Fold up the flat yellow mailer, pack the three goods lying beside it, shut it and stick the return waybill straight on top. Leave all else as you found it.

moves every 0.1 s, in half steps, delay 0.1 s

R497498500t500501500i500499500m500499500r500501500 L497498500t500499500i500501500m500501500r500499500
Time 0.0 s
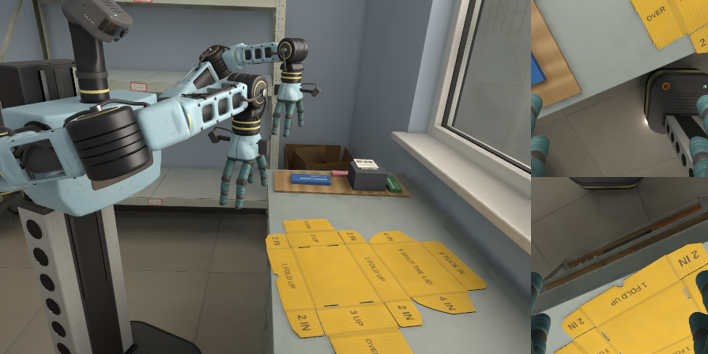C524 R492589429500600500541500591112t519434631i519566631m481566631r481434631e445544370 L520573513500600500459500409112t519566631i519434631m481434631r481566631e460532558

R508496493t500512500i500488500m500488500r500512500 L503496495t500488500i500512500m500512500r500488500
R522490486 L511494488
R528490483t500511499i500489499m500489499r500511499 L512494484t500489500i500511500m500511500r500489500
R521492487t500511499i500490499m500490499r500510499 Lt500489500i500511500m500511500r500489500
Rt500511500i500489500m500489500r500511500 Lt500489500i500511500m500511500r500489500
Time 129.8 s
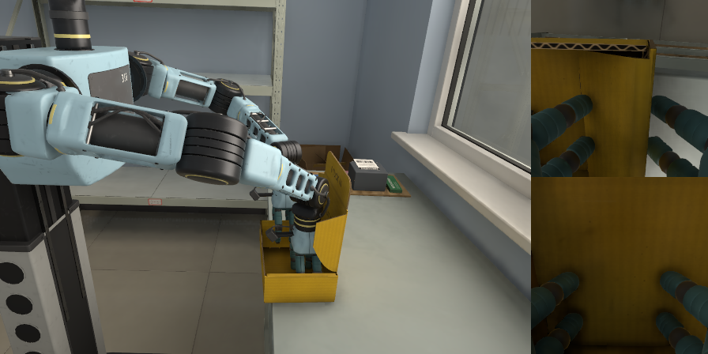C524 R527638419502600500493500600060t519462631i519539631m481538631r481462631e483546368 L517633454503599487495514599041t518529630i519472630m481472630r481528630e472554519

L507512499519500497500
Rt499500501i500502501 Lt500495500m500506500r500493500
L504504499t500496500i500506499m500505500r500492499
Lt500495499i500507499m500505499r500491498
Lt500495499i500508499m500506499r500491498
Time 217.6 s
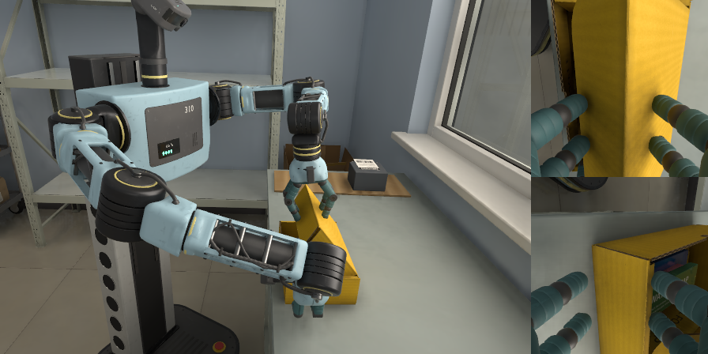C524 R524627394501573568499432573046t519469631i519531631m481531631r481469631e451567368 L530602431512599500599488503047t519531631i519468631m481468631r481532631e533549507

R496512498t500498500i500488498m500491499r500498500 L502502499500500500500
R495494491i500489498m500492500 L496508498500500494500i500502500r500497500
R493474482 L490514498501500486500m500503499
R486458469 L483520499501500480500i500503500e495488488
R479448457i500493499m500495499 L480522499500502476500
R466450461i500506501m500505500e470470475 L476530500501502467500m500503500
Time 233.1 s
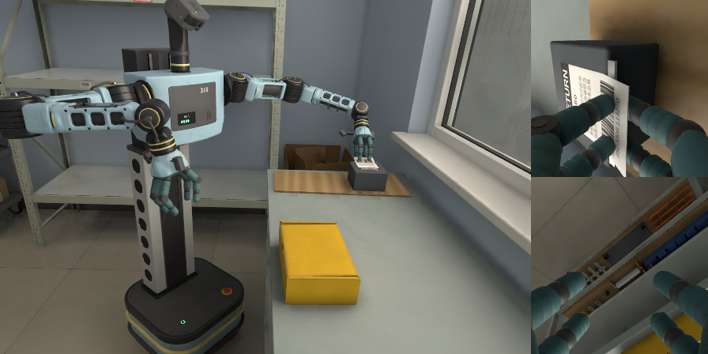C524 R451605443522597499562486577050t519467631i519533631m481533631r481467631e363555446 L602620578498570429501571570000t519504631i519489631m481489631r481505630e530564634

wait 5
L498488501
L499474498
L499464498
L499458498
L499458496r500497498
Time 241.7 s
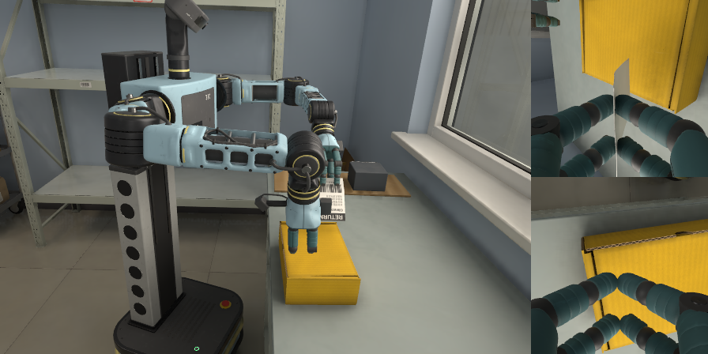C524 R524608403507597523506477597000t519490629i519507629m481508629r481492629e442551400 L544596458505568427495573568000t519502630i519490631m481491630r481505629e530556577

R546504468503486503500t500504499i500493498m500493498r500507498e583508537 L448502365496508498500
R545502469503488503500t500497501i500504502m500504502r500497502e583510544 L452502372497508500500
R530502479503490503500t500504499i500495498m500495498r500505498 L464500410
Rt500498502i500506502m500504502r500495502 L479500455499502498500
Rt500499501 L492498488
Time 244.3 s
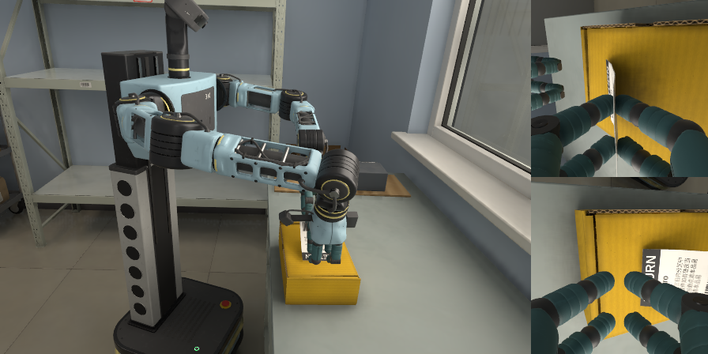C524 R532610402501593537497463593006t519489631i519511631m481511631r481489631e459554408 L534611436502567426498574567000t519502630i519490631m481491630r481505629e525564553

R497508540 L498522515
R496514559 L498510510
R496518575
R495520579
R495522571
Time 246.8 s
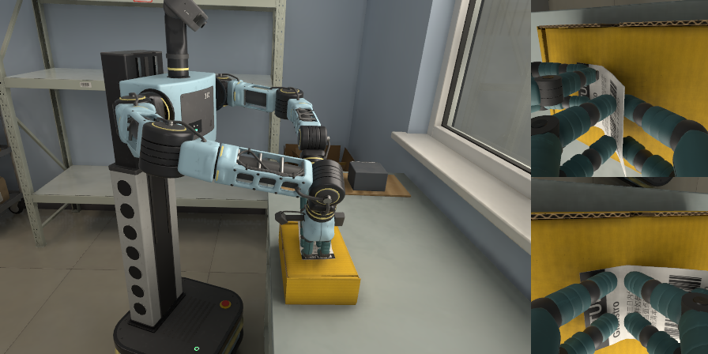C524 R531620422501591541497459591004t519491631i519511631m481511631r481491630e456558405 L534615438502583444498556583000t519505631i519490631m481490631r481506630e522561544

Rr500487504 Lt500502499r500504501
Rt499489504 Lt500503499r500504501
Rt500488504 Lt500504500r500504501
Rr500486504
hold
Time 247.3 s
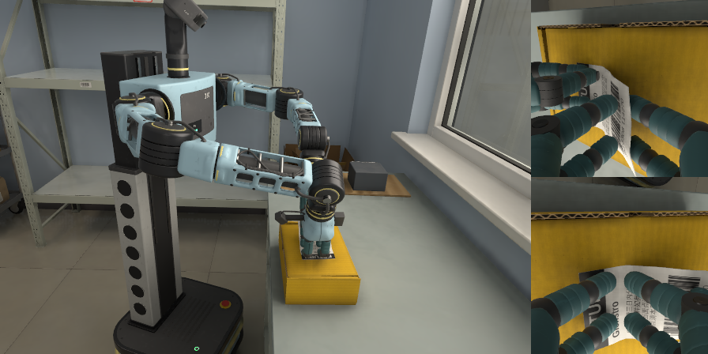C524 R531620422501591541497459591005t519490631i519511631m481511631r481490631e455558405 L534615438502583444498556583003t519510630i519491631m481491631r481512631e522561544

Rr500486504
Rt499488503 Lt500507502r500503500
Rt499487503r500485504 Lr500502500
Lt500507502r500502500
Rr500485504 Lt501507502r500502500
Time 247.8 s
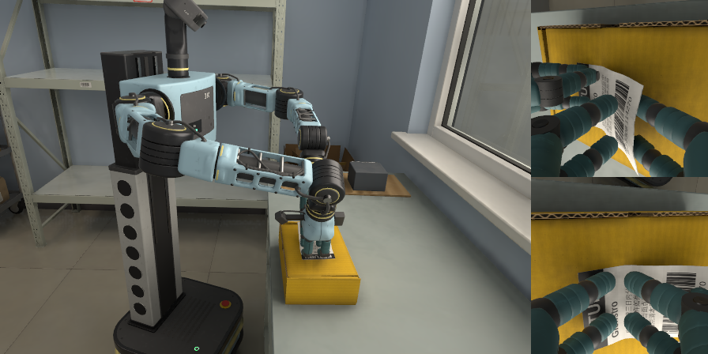C524 R531620422501591541497459591006t518489631i519511631m481511631r481490631e456558405 L534615438501583444498556583009t519516632i519491631m481491631r481515632e522561544

Rr500485504 Lt501507501
Rt500488504 Lr500502500
Lr500502500
Rr500484504 Lt500503499
Lt499503499
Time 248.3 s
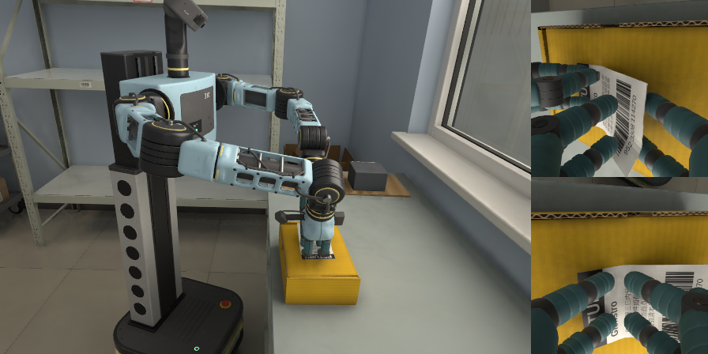C524 R531620422501591541497459591006t518489631i519511631m481511631r481489631e456558405 L534615438501583444498556583017t519524633i519491631m481491631r481517632e522561544

Lt499504500r500502500
Rt500488504 Lt500505500
Rr500484504 Lt500505500
Lt500505500r500502500
Lt500504500
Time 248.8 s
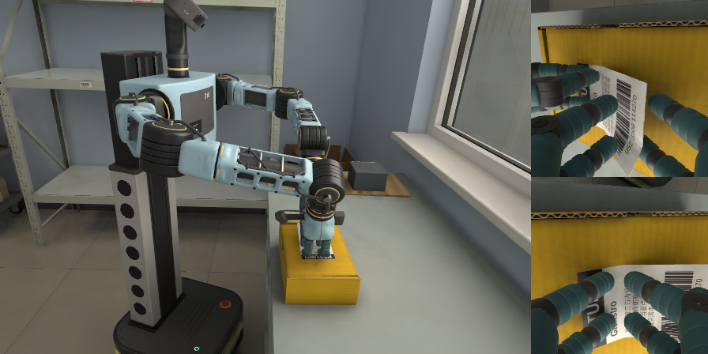C524 R531620422501591541496459591007t518489631i519511631m481511631r481489631e456558405 L534615438501583444498556583023t519530633i519491631m481491631r481518632e522561544

Rr500484504 Lt500504499r500502500
Lt500503499r500503500
L500500506t500505499r500513500
L500492521r500514500e513484524
Rt500488503e503504500 L500488540496500498500t500503499r500514499
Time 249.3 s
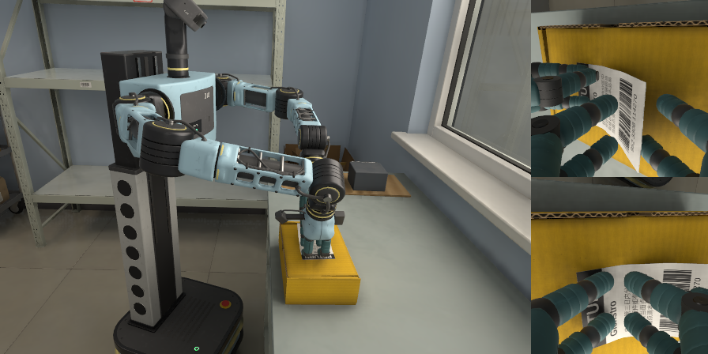C524 R531620422501591541496459591007t519488631i519511631m481511631r481488631e456558405 L534614438501583444498556583029t519536632i519491631m481491631r481523632e522561544

L500492561486500499500r500511499
L498498574476500500500
L496508583467500499500t500501500
L493518580466500501500
L491534563473502500500
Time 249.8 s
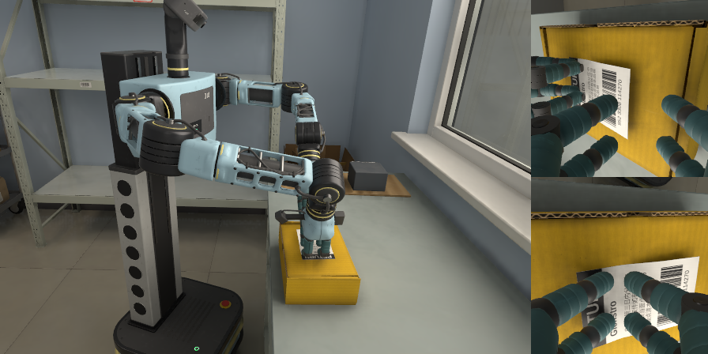C524 R531620422501591541496459591007t519488631i519511631m481511631r481488631e456557405 L533613450503576435498565576032t519539631i519491631m481491631r481539631e528559561

L494546542483502502500
Rt500489503 L497552521
L501550510
L500542503
L500532500
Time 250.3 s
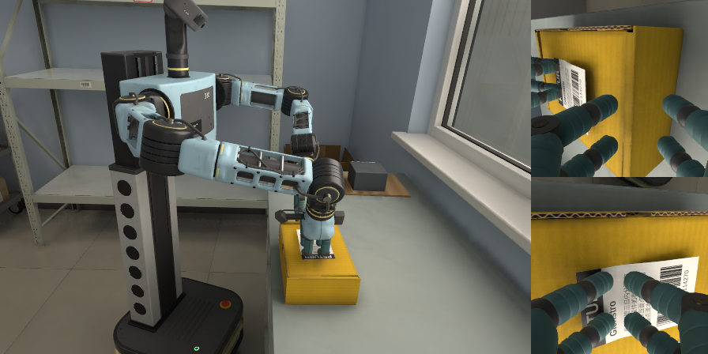C524 R531620422501591541497459591007t519488631i519511631m481511631r481488631e456557405 L532621459502567426499574567033t519540631i519491631m481491631r481539631e529566574

Rr500485504 L500520500
Rt500490503
Li500503499m500503499
Li500505499m500505499
Rr500486504
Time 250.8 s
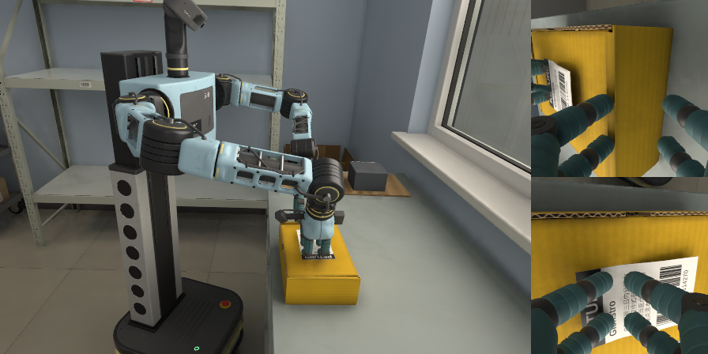C524 R531620422501591540496460591008t519488631i519511631m481511631r481488631e456557405 L532624460502566425499575566036t519540631i519488631m481488631r481539631e529568574

Rt500491503
R498518504
R499518514
R500518527
R499518541
R499520551t500494502r500490503 L500512497503500500500
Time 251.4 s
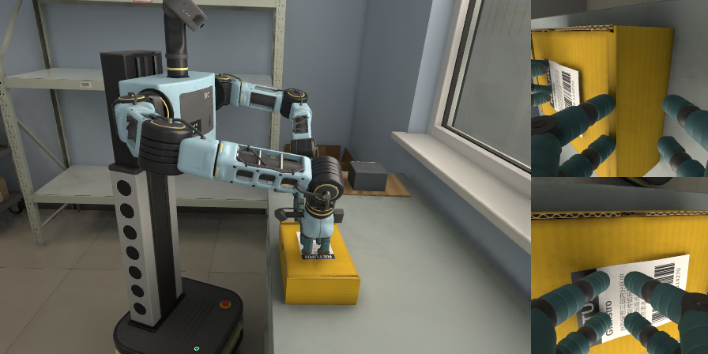C524 R531619424502592540497460592010t519485632i519511631m481511631r481485632e456557405 L532624460502566425499575566035t519540631i519489631m481489631r481539631e529568574

R499522557t500496502r500491503
R497522558r500492503
R497522561t500498501r500494503
R497524561t500499501r500495503
R499522559t500499501r500496503
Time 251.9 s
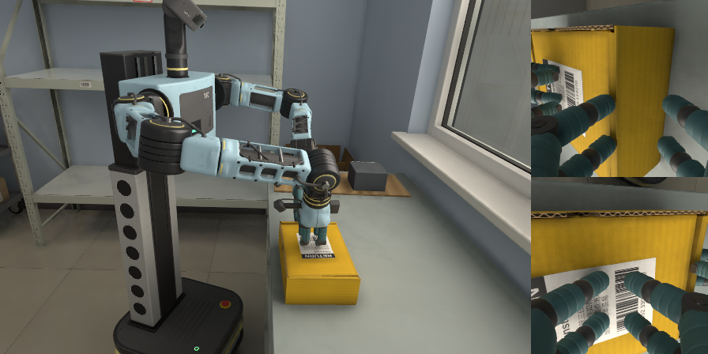C524 R531619434502592539497461592010t519485632i519511631m481511631r481485632e455557405 L532624460502566425499575566035t519540631i519489631m481489631r481539631e529568574

R497520558t500499501r500495503e511502506 Le499502493
R497518558e511502506
R510518545r500493503e522504513
R526518527t500497501e530510519
R533516498r500492502e531510521
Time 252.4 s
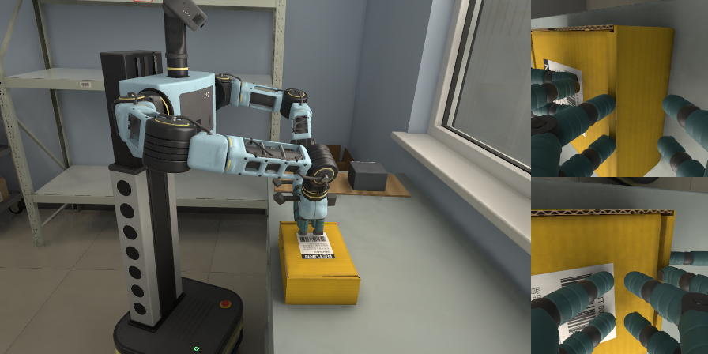C524 R532620444501592540497460592006t519489632i519511631m481511631r481489632e457556406 L532624460502566425499575566035t519540631i519489631m481489631r481539631e529568574

R526516472e519508513
R513514451
R506512439t500493502r500488504
R500512433t500492502r500487504
R500512433t500491503r500486504
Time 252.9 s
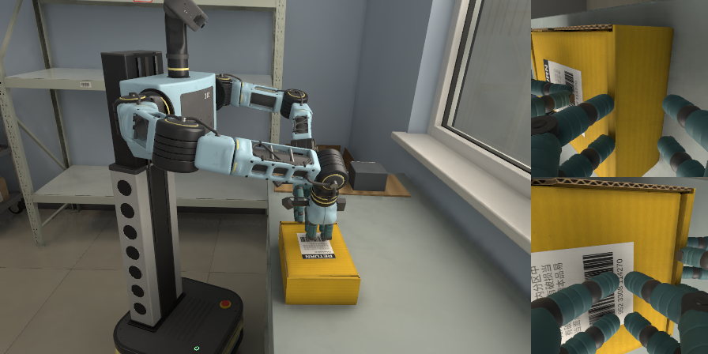C524 R536621438501591541496459591003t519492630i519511631m481511631r481493630e461557408 L532624460502566425499575566036t519540631i519488632m481489632r481539631e529568574

R500512433t500490503r500485504
R500512433r500484504
R500512433t500489503r500484505
R500512433r500483505
R499512448t500489504r500483505
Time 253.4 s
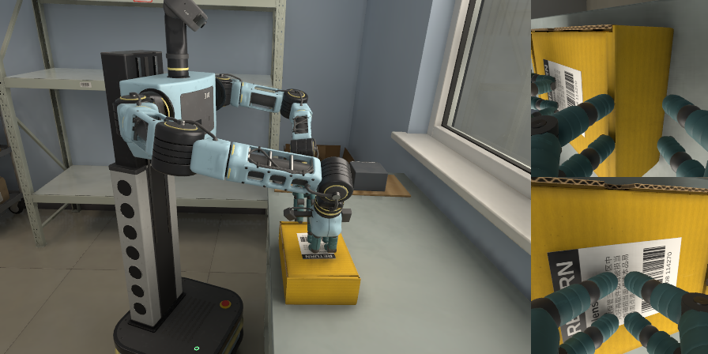C524 R536620425501591541496459591004t519491630i519511631m481511631r481492630e460559408 L532624460502566425499575566036t519540631i519488632m481489632r481539631e529568574

R499514466t500488504r500482505
hold
Rr500482505
Rt500488504
Rr500481505
R498510494 L500510497i500503499m500503499
R499496496t500487504r500481504 L499502498i500501500m500501500
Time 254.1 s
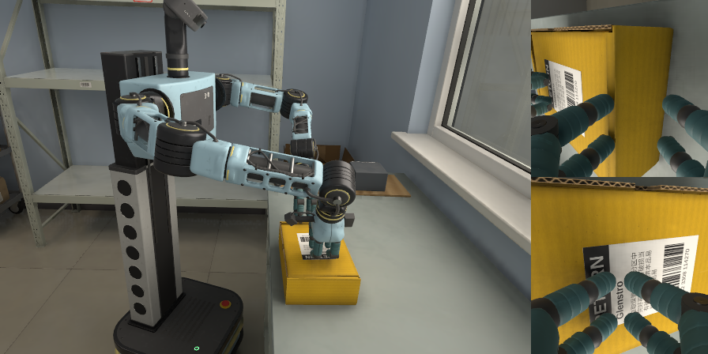C524 R536620421501591541496459591005t519490630i519511631m481511631r481490631e461559409 L532624460502566425499575566036t519540631i519488632m481488632r481539631e529568574

R498476494r500481504e499482498 L500494500t500502500i500499500m500499500r500502500e500500500
R498452489r500482504 L500486500t500504500i500497500m500497500r500504500e501490502
R498440486t500494501r500488502 L500482503t500507500i500491500m500491500r500507500
R498450491t500506498r500505499 Lt500505500i500476499m500476499r500505500
R496472498t500510497r500514497 Lt500499500i500475499m500475499r500501500
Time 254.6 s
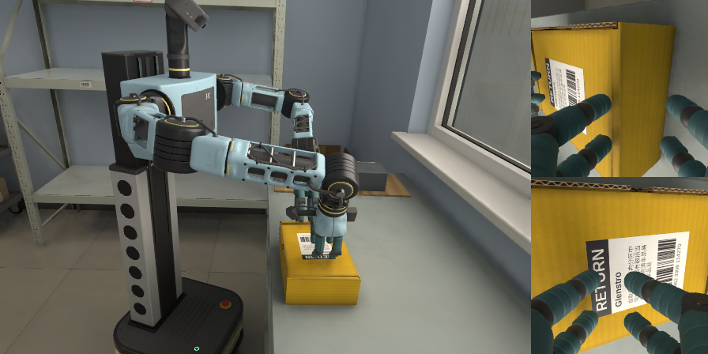C524 R537614419501591541497459591018t519478634i519511631m481511631r481473635e460556408 L533623459502567426498574567043t519544631i519484632m481485632r481543631e529567575

Rr500514497 Lt500495500i500482499m500482499r500495500
Rt500505498r500510497 L498498501t500494500r500494500
Lt500496500i500497500
Rt500501500
R497498503
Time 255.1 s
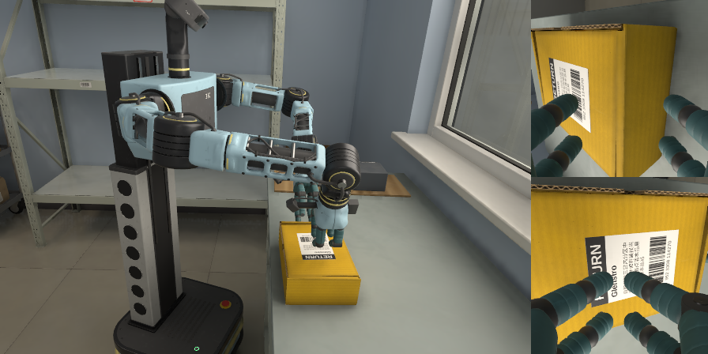C524 R536611418501591541497459591007t519488631i519511631m481511631r481488631e460554408 L533621460502567426499574567063t519540631i519461631m481461631r481540631e529566575

hold
L498500504
hold
hold
L497500503
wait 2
R480486465499500496500t500498500i500502500m500503500r500498500 L498478510
R461472425496500493500t500486500i500514500m500514500r500486500 L493454519502500499500
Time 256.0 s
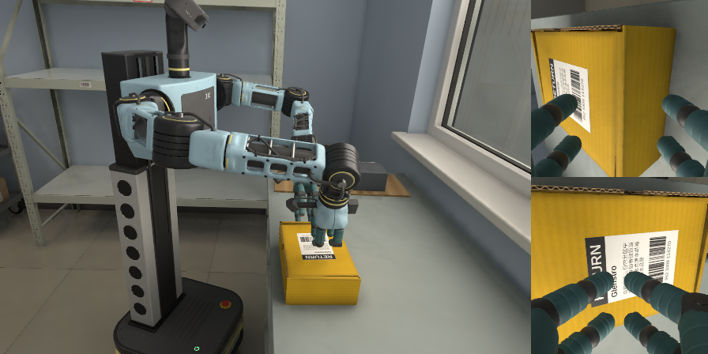C524 R536611418501591541497459591007t519488631i519511631m481511631r481488631e460554408 L532621460502567426499574567063t519540631i519460631m481461631r481539631e529566575

R445458391495502488500t500475500i500526500m500526500r500474500 L479432534514498495500
R440456383494500487500t500477500i500524500m500524500r500476500e445488474 L457424545530498489500
R440456383494500487500e452484478 L440420555546496486500e497402487
R441456381494500487500 L428420563555496484500
R443456383494500487500 L423422567561494481500
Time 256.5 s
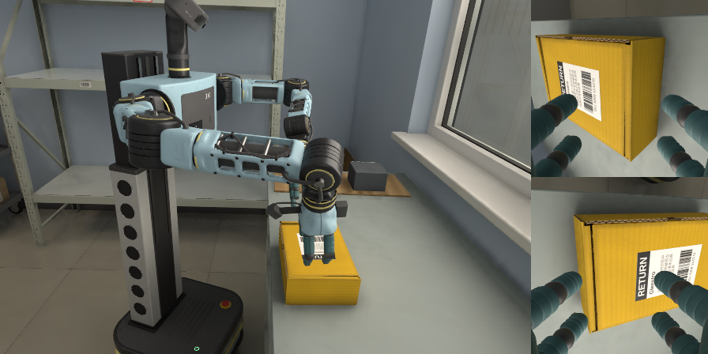C524 R527604398508592538494462592057t519463632i519536631m481536632r481464631e450552403 L527609467506576435501565576063t519540631i519460631m481461631r481539631e530555578

R445458389494500487500i500502500 L426428567561494481500
R460470424 L447448549543496486500
L470472529
hold
R500498503
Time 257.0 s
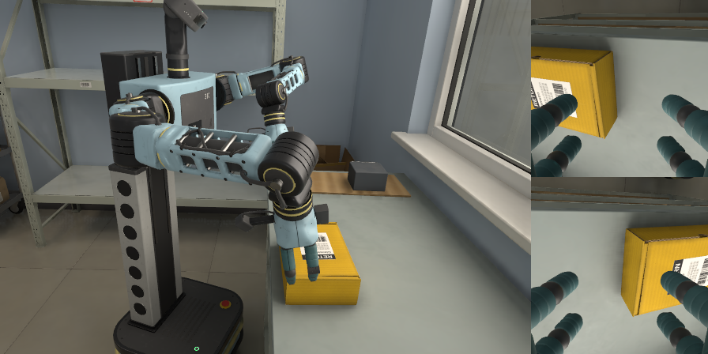C524 R517597378516592536491465593061t519461631i519539631m481539631r481461631e445551401 L515597478518592465503535594063t519540631i519460631m481461631r481539631e527538571

L500500503503500500500
hold
R497498503
hold
hold
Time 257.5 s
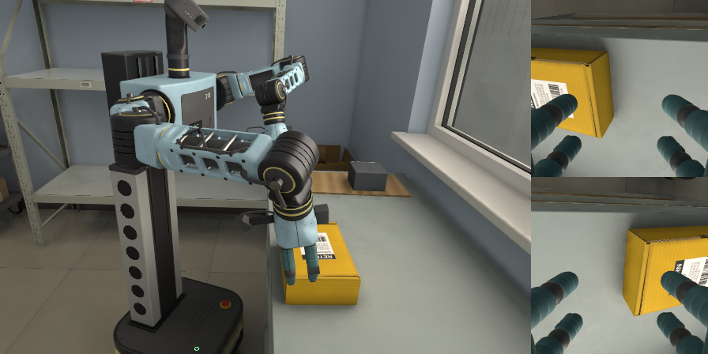C524 R517597378515592535491466594061t519461631i519539631m481539631r481461631e445551401 L515597479518593467503533594063t519540631i519460631m481461631r481539631e526537570

hold
R500498506
R500498506
hold
hold
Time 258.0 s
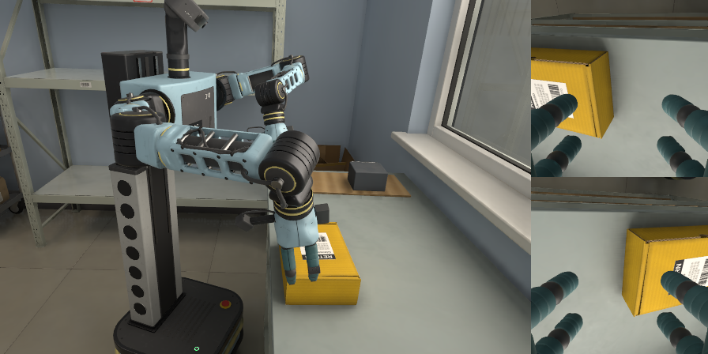C524 R518597378515592535491466594061t519461631i519539631m481539631r481461631e445551401 L515597479517593467503533594063t519540631i519460631m481461631r481539631e526538570

hold
hold
hold
hold
hold
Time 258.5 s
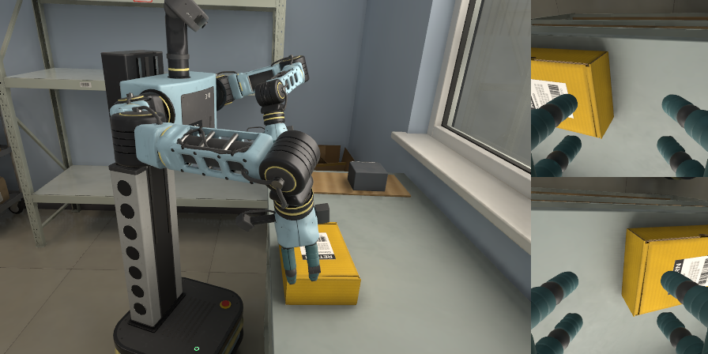C524 R518597378515592535491466594061t519461631i519539631m481539631r481461631e445551401 L515597479517593467503533594063t519540631i519460631m481461631r481539631e526538570

done
